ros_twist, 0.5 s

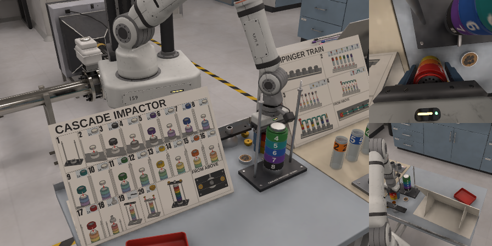R 440 333 19, 1 0 -100, 22 -98 0, 73. Base. Camera 1304 -193 683, -83 24 -51, 30 95 -3

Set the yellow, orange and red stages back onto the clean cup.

twist: {linear: {x: -0.001, y: 0.000, z: 0.005}, angular: {x: 0.00, y: 0.00, z: 0.00}}
gripper: {position: 0.048}
cmd_vel: {linear: {x: 0.000, y: 0.000}, angular: {z: 0.000}}
